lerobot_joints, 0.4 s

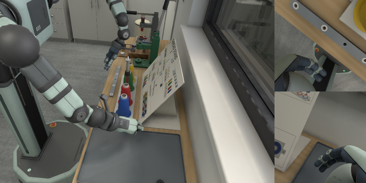R joints 109 44 8 95 -26 10 -29, 542 -276 840, 11 50 -86, 99 -10 7, 39, tips 12 14 104, 20 65 105, 5 65 105, -8 34 55. L joints 106 31 37 100 37 -41 72, 376 132 852, -28 -83 -48, 39 -56 73, 33, tips 13 -17 104, 20 -62 105, 5 -63 105, -8 -34 56. Torso joints 755. Base. Camera 559 -787 1430, -1 78 -62, 100 6 7
{"right_j1.pos": 108.6, "right_j2.pos": 44.0, "right_j3.pos": 8.5, "right_j4.pos": 95.2, "right_j5.pos": -25.6, "right_j6.pos": 9.8, "right_j7.pos": -29.0, "right_grip.pos": 48, "right_thumb_x.pos": 12.2, "right_thumb_y.pos": 13.6, "right_thumb_z.pos": 104.1, "right_index_x.pos": 19.6, "right_index_y.pos": 64.7, "right_index_z.pos": 105.0, "right_middle_x.pos": 4.9, "right_middle_y.pos": 65.0, "right_middle_z.pos": 104.9, "right_ring_x.pos": -8.3, "right_ring_y.pos": 34.1, "right_ring_z.pos": 55.1, "left_j1.pos": 106.4, "left_j2.pos": 31.0, "left_j3.pos": 37.3, "left_j4.pos": 99.8, "left_j5.pos": 37.0, "left_j6.pos": -40.7, "left_j7.pos": 72.1, "left_grip.pos": 42, "left_thumb_x.pos": 12.7, "left_thumb_y.pos": -16.5, "left_thumb_z.pos": 104.3, "left_index_x.pos": 19.9, "left_index_y.pos": -62.4, "left_index_z.pos": 105.0, "left_middle_x.pos": 5.2, "left_middle_y.pos": -62.7, "left_middle_z.pos": 104.8, "left_ring_x.pos": -8.3, "left_ring_y.pos": -33.7, "left_ring_z.pos": 55.7, "t1.pos": 755.4, "forward.pos": 0.0, "left.pos": 0.0, "turn_left.pos": 0.0}

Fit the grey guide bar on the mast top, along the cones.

{"right_j1.pos": 108.6, "right_j2.pos": 44.0, "right_j3.pos": 8.5, "right_j4.pos": 95.2, "right_j5.pos": -25.6, "right_j6.pos": 9.8, "right_j7.pos": -29.0, "right_grip.pos": 48, "right_thumb_x.pos": 12.5, "right_thumb_y.pos": 13.4, "right_thumb_z.pos": 104.1, "right_index_x.pos": 19.7, "right_index_y.pos": 64.9, "right_index_z.pos": 105.8, "right_middle_x.pos": 5.3, "right_middle_y.pos": 65.5, "right_middle_z.pos": 105.0, "right_ring_x.pos": -8.6, "right_ring_y.pos": 33.5, "right_ring_z.pos": 54.6, "left_j1.pos": 105.8, "left_j2.pos": 23.0, "left_j3.pos": 44.6, "left_j4.pos": 96.9, "left_j5.pos": 50.7, "left_j6.pos": -41.8, "left_j7.pos": 111.4, "left_grip.pos": 42, "left_thumb_x.pos": 12.9, "left_thumb_y.pos": -16.2, "left_thumb_z.pos": 104.4, "left_index_x.pos": 19.9, "left_index_y.pos": -62.6, "left_index_z.pos": 105.0, "left_middle_x.pos": 5.2, "left_middle_y.pos": -62.9, "left_middle_z.pos": 104.8, "left_ring_x.pos": -8.3, "left_ring_y.pos": -33.8, "left_ring_z.pos": 56.0, "t1.pos": 755.4, "forward.pos": 0.0, "left.pos": 0.0, "turn_left.pos": 0.0}
